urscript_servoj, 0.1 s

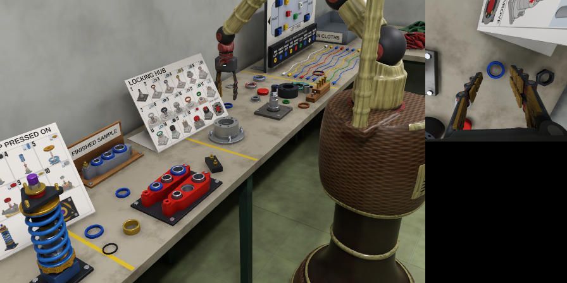R joints -3 47 22 65 1 45 63, 745 48 59, -1 1 -100, 87 49 0, 61. Torso joints 258. Base. Camera -621 1229 799, 69 -54 -48, -64 -77 -5
servoj([-0.0610, 0.8228, 0.3849, 1.1403, 0.0172, 0.7922, 1.1078])
rq_move(137)
set_torso([0.258])
set_base([0.000, 0.000, 0.0000])

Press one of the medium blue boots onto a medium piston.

servoj([-0.0607, 0.8536, 0.3919, 1.1257, 0.0177, 0.7692, 1.1070])
set_base([0.000, 0.000, 0.0002])
